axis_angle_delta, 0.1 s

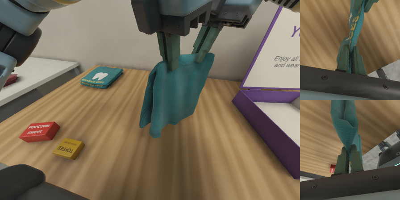R 529 -27 270, -22 22 -95, -64 -77 -3, 6. L 460 34 274, 26 -17 -95, -63 -78 -3, 7. Base. Head 15 42. Camera 241 21 359, 72 19 -67, 26 -97 0

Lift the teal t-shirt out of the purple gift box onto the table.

right position: 0.0 0.6 -0.6; rotation: -0.02 0.07 1.00 7.0; gripper: 0.5
left position: -0.6 -0.4 -0.6; rotation: -0.02 0.07 1.00 7.0; gripper: 0.6
base: 0.0 0.0 0.0
